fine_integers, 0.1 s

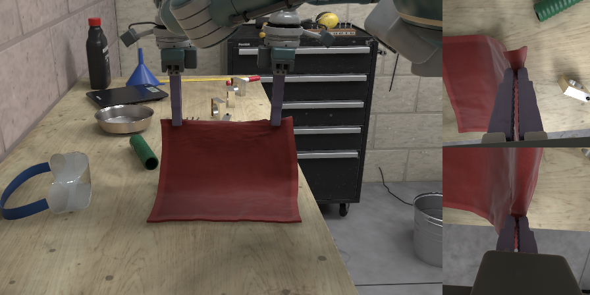R 342 101 1029, 0 5 -100, 87 -48 -3, 3. L 435 264 1030, 0 0 -100, 88 -48 0, 4. Camera -359 603 1322, 81 -44 -38, -48 -88 -1
34186,10076,102946,-26675,-15714,-411,338,43461,26372,102957,27027,15967,-31,359

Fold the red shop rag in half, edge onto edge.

33754,10303,102894,-26540,-15632,-422,0,42888,26690,102907,27005,15983,-31,109
